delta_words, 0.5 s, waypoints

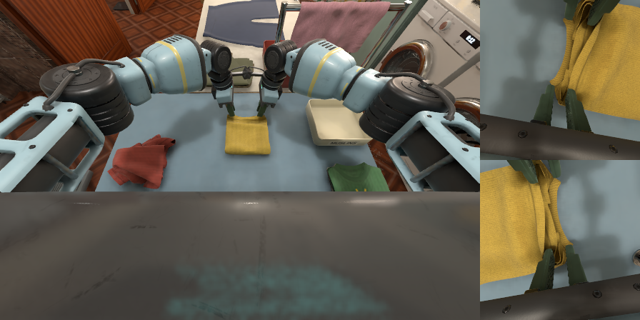R 79 473 454, -17 99 -3, -1 3 100, 18. L -32 473 458, 18 98 -1, -1 -1 -100, 18. Base. Head 0 63. Camera 1317, 0 89 45, 100 0 0

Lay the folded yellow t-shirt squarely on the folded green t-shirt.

R up 12 away 19 tipaway 9 L right 1 up 12 away 18 tipaway 9 B500500500
